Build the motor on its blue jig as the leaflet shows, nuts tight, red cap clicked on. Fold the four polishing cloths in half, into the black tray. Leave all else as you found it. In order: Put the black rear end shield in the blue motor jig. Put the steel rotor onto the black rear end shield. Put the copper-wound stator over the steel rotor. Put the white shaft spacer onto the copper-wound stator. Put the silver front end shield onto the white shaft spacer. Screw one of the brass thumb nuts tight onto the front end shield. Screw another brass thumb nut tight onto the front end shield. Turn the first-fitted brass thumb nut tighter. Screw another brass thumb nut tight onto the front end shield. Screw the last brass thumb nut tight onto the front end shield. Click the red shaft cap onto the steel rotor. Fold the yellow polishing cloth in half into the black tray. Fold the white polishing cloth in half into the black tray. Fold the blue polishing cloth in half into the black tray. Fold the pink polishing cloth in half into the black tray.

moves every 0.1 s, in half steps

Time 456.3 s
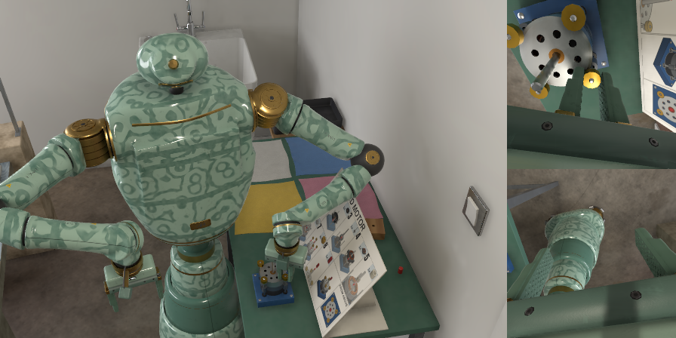C540 R424771446500600500406500467097e353700450 L517814498500600501595500468019e573735537

hold
L500500502500502500512
hold
hold
L500498500
hold
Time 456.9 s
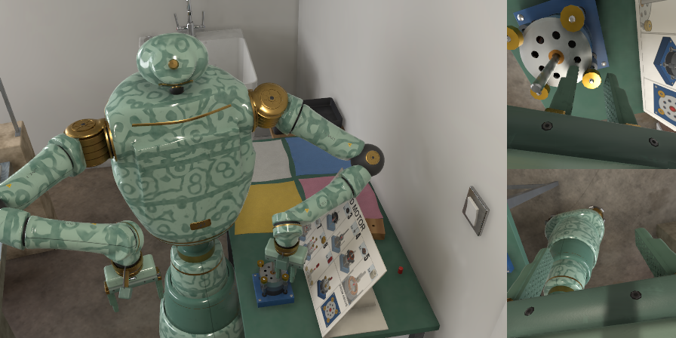C540 R424771446500600500406500467097e353700450 L517814499500600501594500467031e573735537

hold
hold
L500490500500484500500
L502478500500466500500
L502464498500448500500
L504456499500436500500
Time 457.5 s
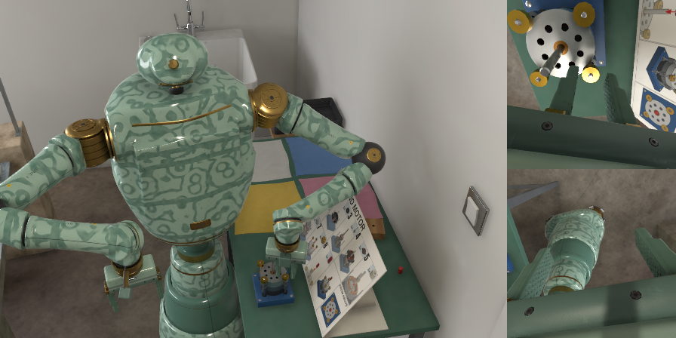C540 R424771446500600500406500467097e353700450 L517809498500600500599500489031e574734538

L508454499500430500500
L512456500500428500500
L518456499500428500500
L524458502502430500500
L526458503502430500500
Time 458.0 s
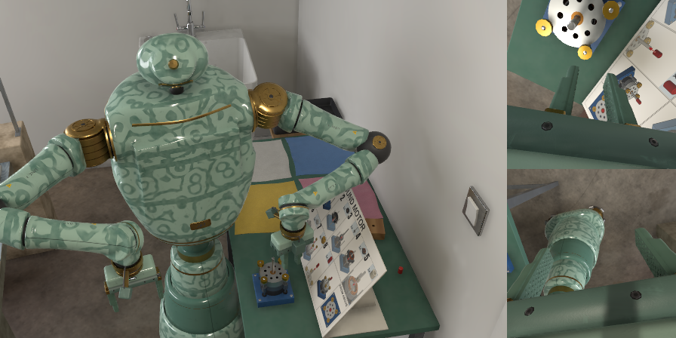C540 R424771446500600500406500467097e353700450 L521797498500600500585501552031e577727542

L526458503502430500500
L524458500500430500500
L524456500500428498500
L526458505502430498500
L531460506502430500500
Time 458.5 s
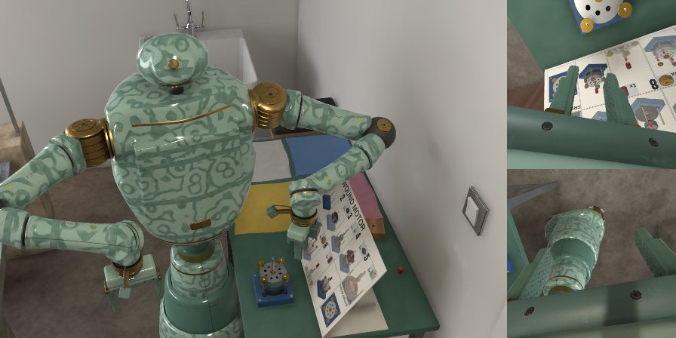C540 R424771446500600500406500467097e353700450 L528786499500600499535501594031e581719548

L535460509502430500500
L537460511502430500500
L538462513500430500500
L538462513500430498500
L540462514502428498500
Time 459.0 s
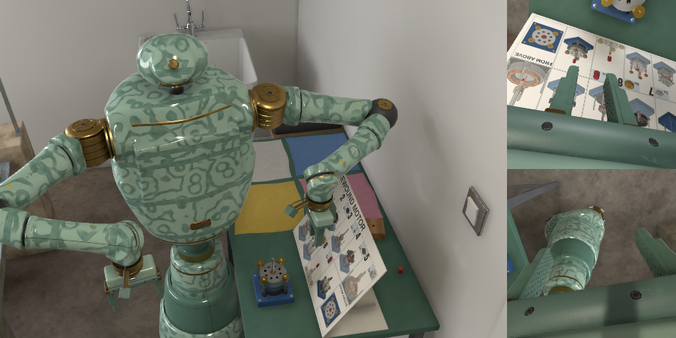C540 R424771446500600500406500467097e353700450 L538775502500600499470501595031e583711558

L540462514502430500500
L541464512500430500500
L542464514500430500500
L544468516502430500500
L546472517502428498500
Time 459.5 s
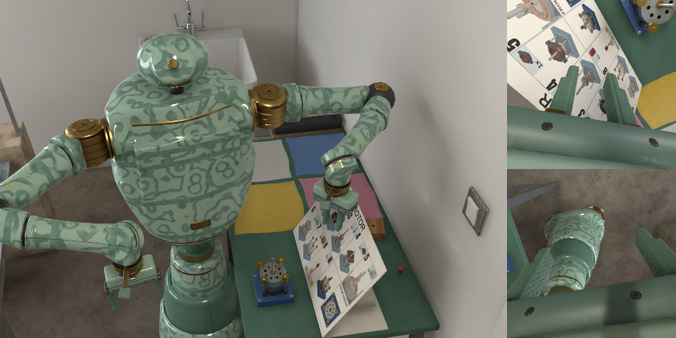C540 R424771446500600500406500467097e353700450 L549765505500600499418500557031e582705570

L550476517502428498500
L552478518500430500500
L552478518500430500500
L549480519500430500500
L549482519502430498500
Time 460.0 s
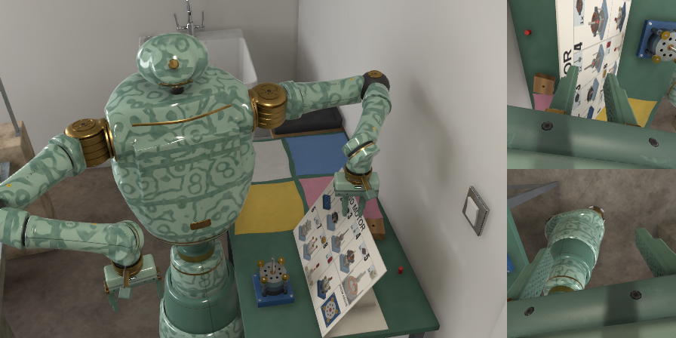C540 R424771446500600500406500467097e353700450 L563759510500600499400500494031e580702581

L552484518502432498500
L554490518500430500500
L556498517500430500500
L556504517500430500500e495500517
L558508517500430498500e495504515
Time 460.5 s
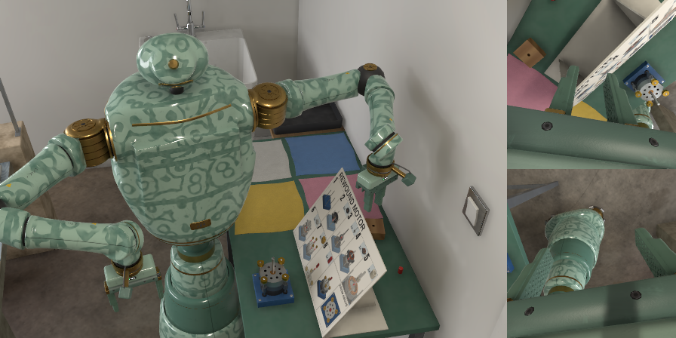C540 R424771446500600500406500467097e353700450 L578758515500600500425500434031e578701587

L558508517500430498500e495504513
L556508517500430500500
L556512517500432500500
L552518516500436498500
L546534513500448498500
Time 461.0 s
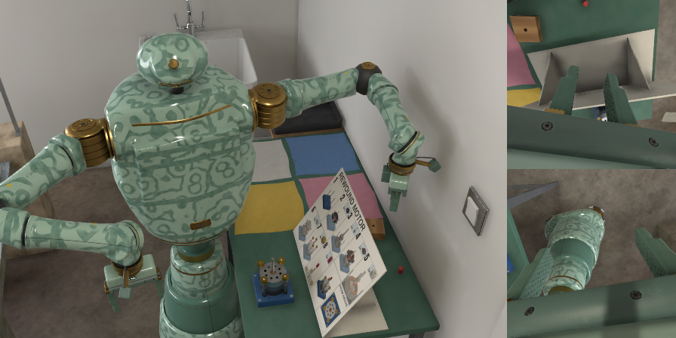C540 R424771446500600500406500467097e353700450 L593761519500600500479500402031e577701589

L541552510500460500500
L535564509500468500500
L531566508500472498500
L523554506500478498500
L515536505500486500500
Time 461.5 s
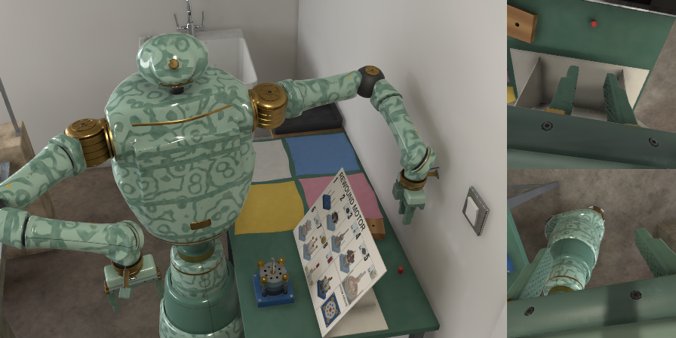C540 R424771446500600500406500467097e353700450 L602777522500600501510501401031e578702586

L508518501498494500500
hold
hold
hold
L500516500500500498500
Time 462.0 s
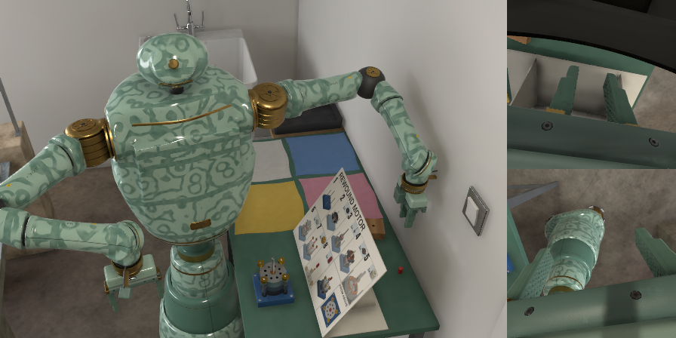C540 R424771446500600500406500467097e353700450 L603779522500600500513500401031e578702586

L502534500
L504554501501500496500
L506566501501500496500
L504572501501500496500
L504572503499500494500
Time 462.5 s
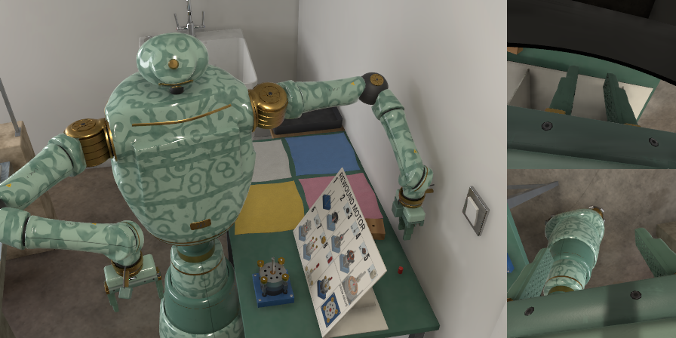C540 R424771446500600500406500467097e353700450 L604794522503600501513501401031e580705581

L506572503499500494500
L506570501499500494500
L508572501501500494500
L508572501501500494500
L508572501501500494500
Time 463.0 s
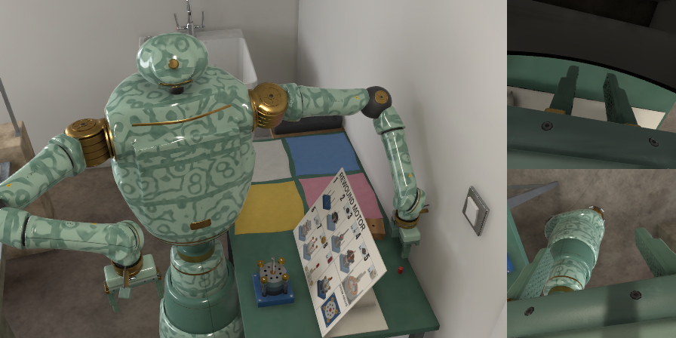C540 R424771446500600500406500467097e353700450 L606814522508600502513501401031e581712572

L510568502499500494500e501528462
L508554501e500522467
L506534501499500496500
L502518500
hold
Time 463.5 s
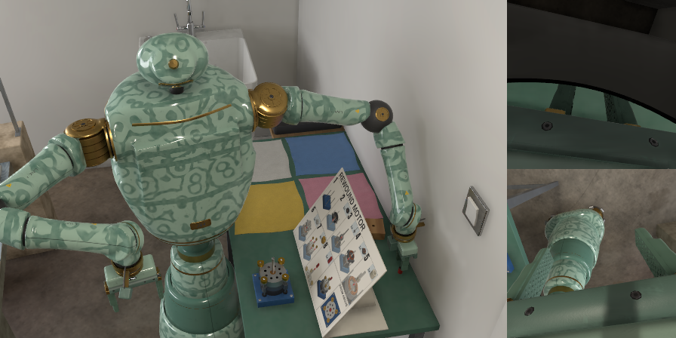C540 R424771446500600500406500467097e353700450 L608826522512599502513500401031e581718565

hold
hold
L500504502
L502510502500500500497
L502518502
L502522502
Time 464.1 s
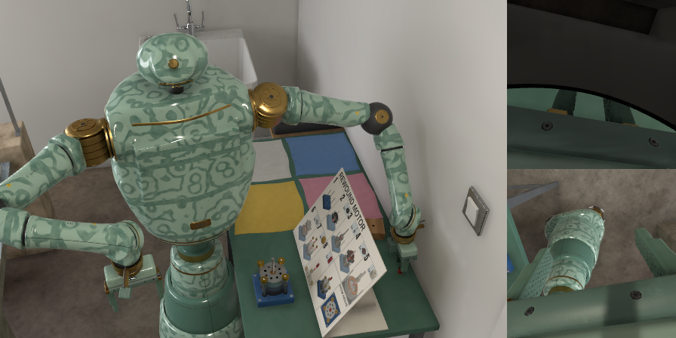C540 R424771446500600500406500467097e353700450 L609829523512599502513500401028e581719563

L500524500
L500522502500500500497
L498518500
L500510500
hold
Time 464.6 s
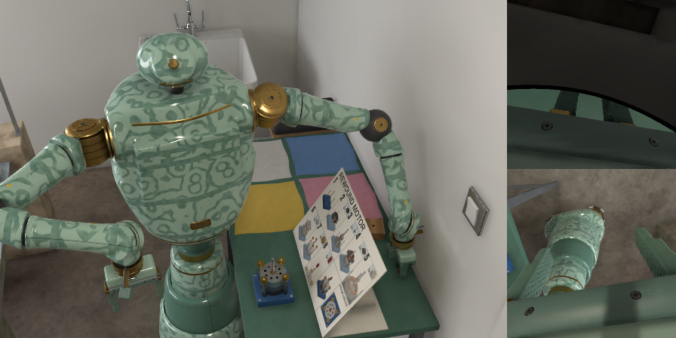C540 R424771446500600500406500467097e353700450 L609834523512599502513500401025e580723561

hold
L500500500
hold
L500500500500500500494
hold
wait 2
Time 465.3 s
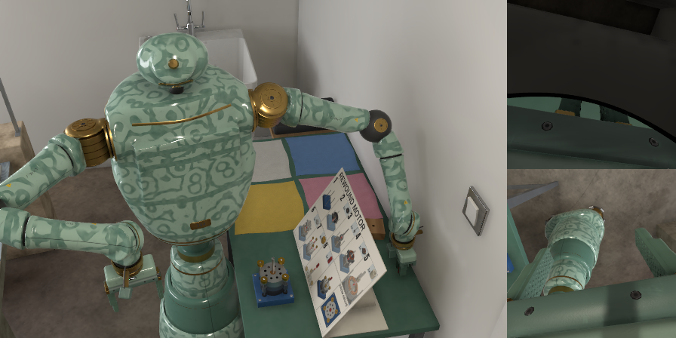C540 R424771446500600500406500467097e353700450 L609834523512599502513500401019e580723560

L498500500500500500493
hold
L500498500500500500495
hold
L500500500500500500495
hold
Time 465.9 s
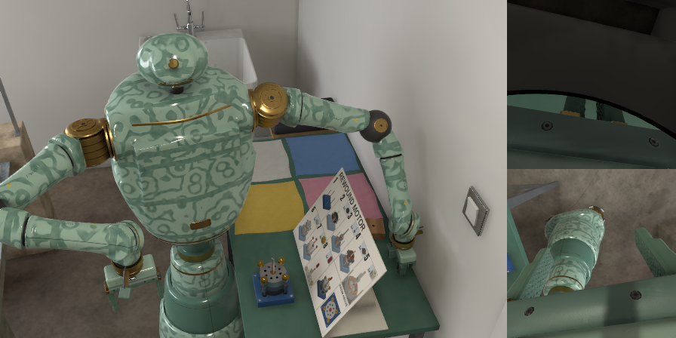C540 R424771446500600500406500467097e353700450 L609834523512599502513500401013e580723560

hold
R500498500 L500498500
R500488500e500492502 L498488500e498496510
R500472502e499476504 L498472500e494490521
R498458502e499464506 L500458502e491482527
R500456502e499460504 L502456502e489480524
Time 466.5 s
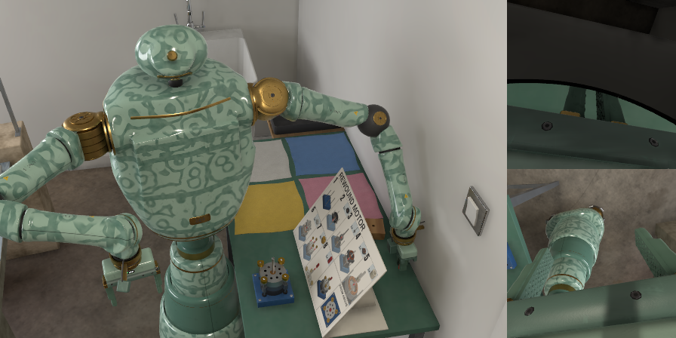C540 R424764446500600500406500467097e353696451 L609828522512599502513500401013e579721564

R500466500e501464504 L502466502e488484518
R500482500 L500482500e492498513
Le494506509
R500500500
hold
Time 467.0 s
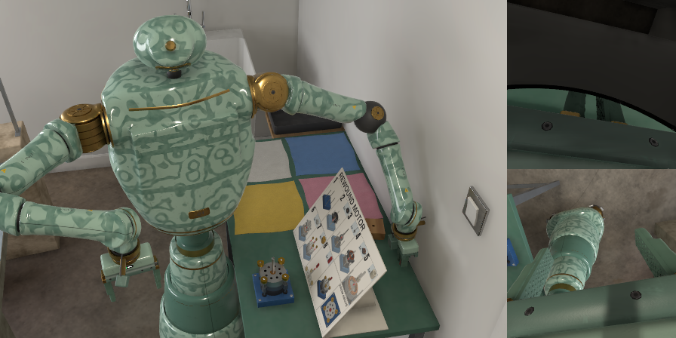C540 R424761446500600500406500467097e353691451 L609824523512599502513501401013e577720567

hold
L496478499
L494454499
L492430501
L488416500
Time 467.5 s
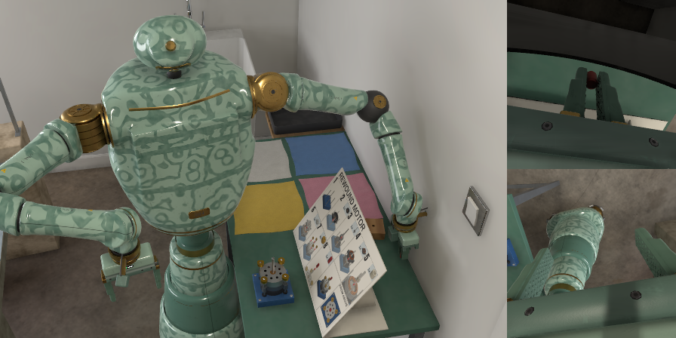C540 R424761446500600500406500467097e353691451 L607813522512599502513500401013e579713571

L490408498
L493406497499498504500
L493406497
L493406497499500504500
L492408499501502504500
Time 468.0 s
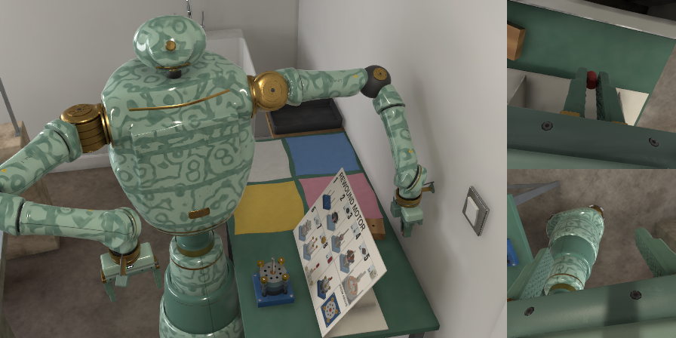C540 R424761446500600500406500467097e353691451 L605788522510599501513500401013e580698579

L489408496501504504500
L479412490499508504500
L470412486500512502500
L464418485500516502500
L460424484500520502500
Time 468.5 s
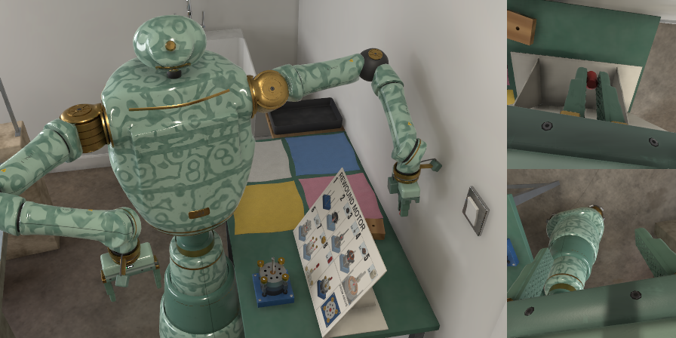C540 R424761446500600500406500467097e353691451 L598765519509600500503500400013e578688585

L453440481500522500500
L445458480500526500500
L437476476500530500500
L433486475500532500500
L433490475500532500500
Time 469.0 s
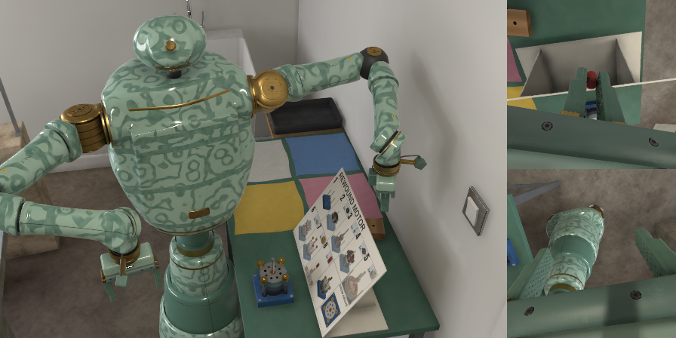C540 R424761446500600500406500467097e353691451 L582757512509600497477500403013e578687585

L431492475500534500500
L431496475500534498500
L431504477500532500500
L433520479498532500500
L430536483498532500500
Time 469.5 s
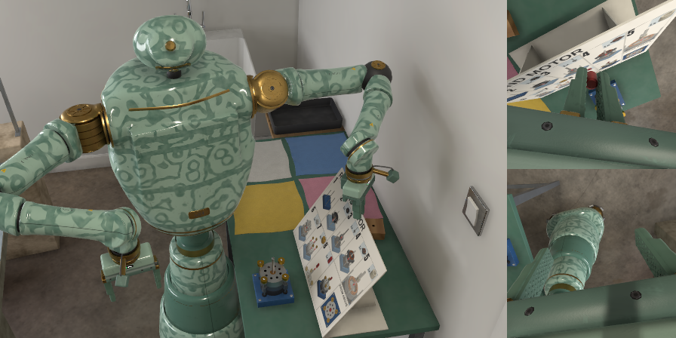C540 R424761446500600500406500467097e353691451 L564759506509599494448500415013e580694579

L427546486500534500500
L427548486500534500500
L429548487498532500500
L430548485498532500500e497552459
L427548486498532500500
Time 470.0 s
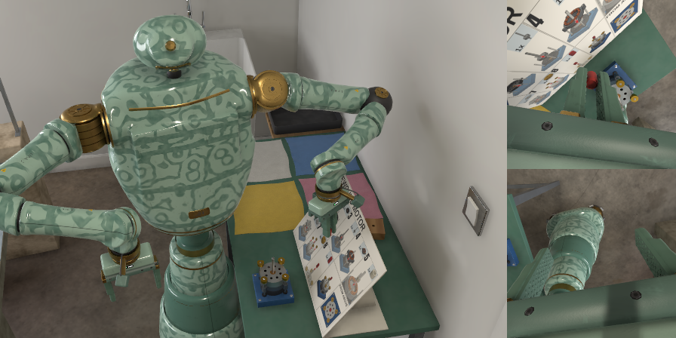C540 R424761446500600500406500467097e353691451 L545772502508599491424500434013e580709568

L427548486498532500500
L427548490500532500500
L426546494500530500500
L424546502498526502500
L423544510498522502500
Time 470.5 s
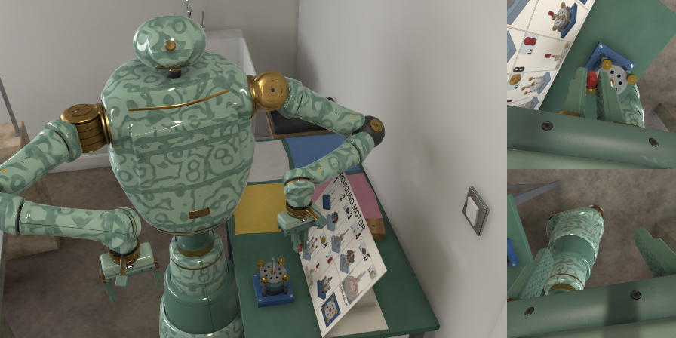C540 R424761446500600500406500467097e353691451 L525786501505599489410500457013e575725557

L420542516500518500500
L421538518500512500500
L436528517500508500500
L457516514
L478506508
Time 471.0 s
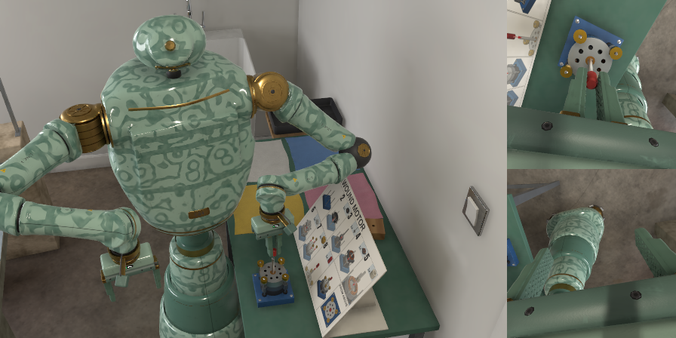C540 R424761446500600500406500467097e353691451 L508794505505599489406500465013e567739551

hold
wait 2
L500500500
L500502500
L500504502
L502504502
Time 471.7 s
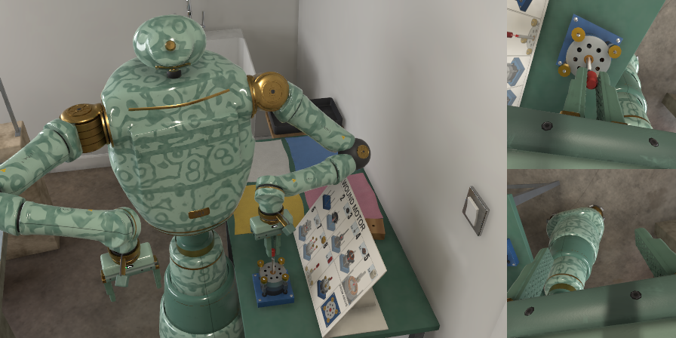C540 R424761446500600500406500467097e353691451 L508794505504599488406500465013e566740551

L502506502
L502506502
L500506502
L500506500
L500506500
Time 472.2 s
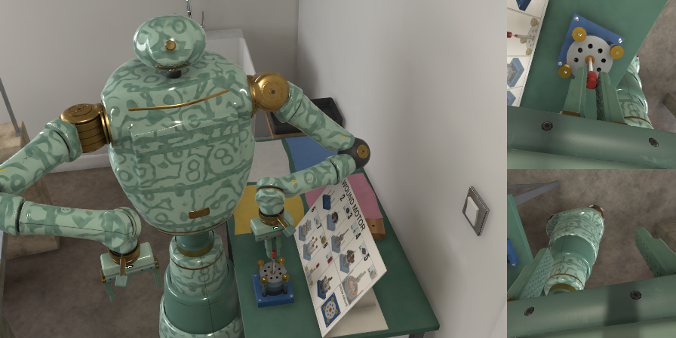C540 R424761446500600500406500467097e353691451 L508796505505599489406500465013e566740551

L500506500
L500506500
L500506500
L500506502
L500506502
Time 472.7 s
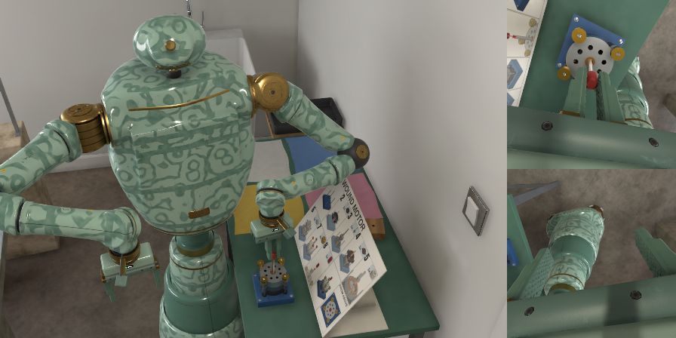C540 R424761446500600500406500467097e353691451 L509798505504599489406500465013e566741552

L500506500
L500506500
L500506500
L500506502
L500506502
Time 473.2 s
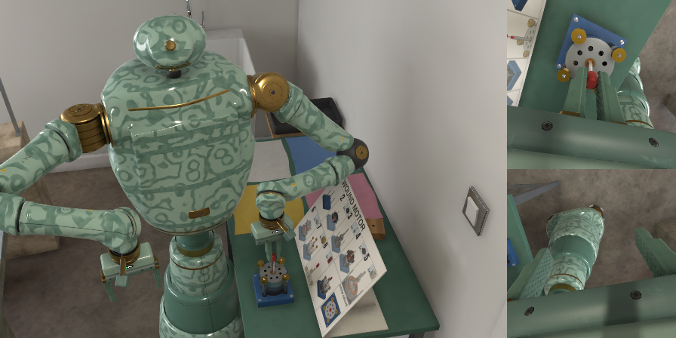C540 R424761446500600500406500467097e353691451 L509800505504599489406500465013e565741552

L500506500
L500506500
L500506500
L500506500
L500506500
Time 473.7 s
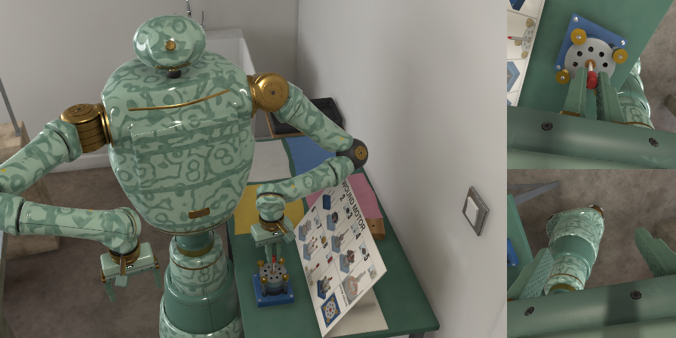C540 R424761446500600500406500467097e353691451 L509801505505599489406500465013e565742553

L500506500
L500500500
hold
L500500500
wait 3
L500502500
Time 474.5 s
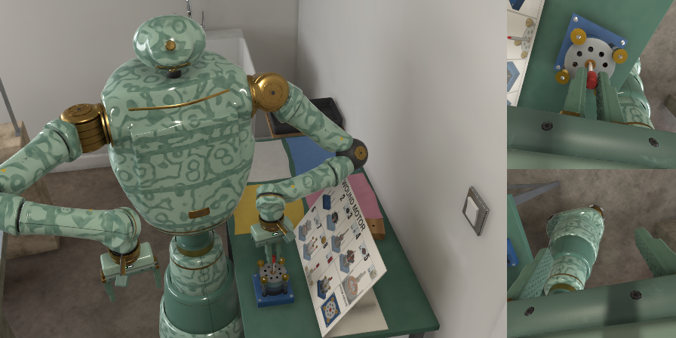C540 R424761446500600500406500467097e353691451 L509801505505599489406500465013e565742553

L500508500
L500512500
L500514502
L502516502
L502518502
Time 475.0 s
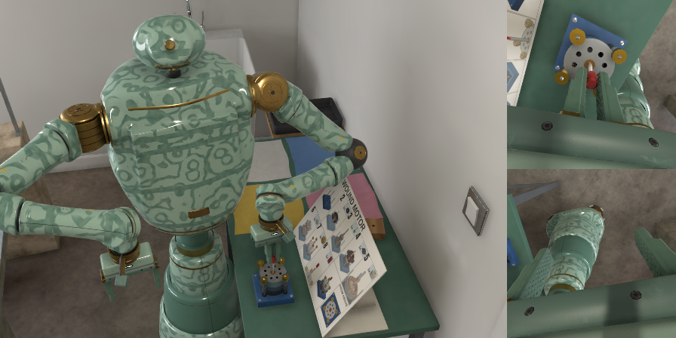C540 R424761446500600500406500467097e353691451 L508802505505599488406500465013e565742553

hold
hold
hold
hold
hold
L502518502
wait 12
L502514502
L502512502
